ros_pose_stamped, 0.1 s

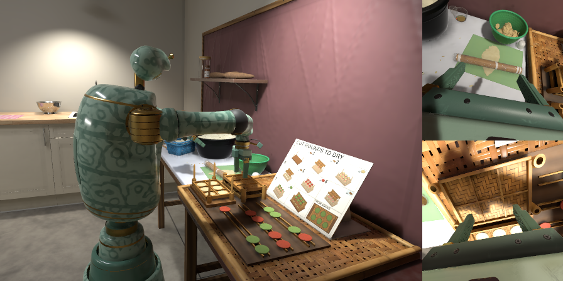R 542 21 138, -2 -2 -100, 0 -100 2, 82. L 461 403 203, 77 4 -64, 5 -100 -1, 110. Base. Camera -45 -1102 563, 35 91 -21, 93 -35 3
right_pose: {position: {x: 0.5421, y: 0.0210, z: 0.1381}, orientation: {x: 1.000, y: -0.002, z: -0.009, w: 0.010}}
right_gripper: {position: 0.0817}
left_pose: {position: {x: 0.4609, y: 0.4026, z: 0.2032}, orientation: {x: -0.906, y: -0.019, z: -0.423, w: 0.013}}
left_gripper: {position: 0.1100}
base: {forward: 0.0000, left: 0.0000, turn_left: 0.000}

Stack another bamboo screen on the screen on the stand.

right_pose: {position: {x: 0.5435, y: 0.0213, z: 0.1316}, orientation: {x: 1.000, y: -0.002, z: -0.005, w: 0.009}}
left_pose: {position: {x: 0.4607, y: 0.4027, z: 0.2033}, orientation: {x: -0.906, y: -0.019, z: -0.423, w: 0.013}}
base: {forward: 0.0001, left: -0.0002, turn_left: 0.000}
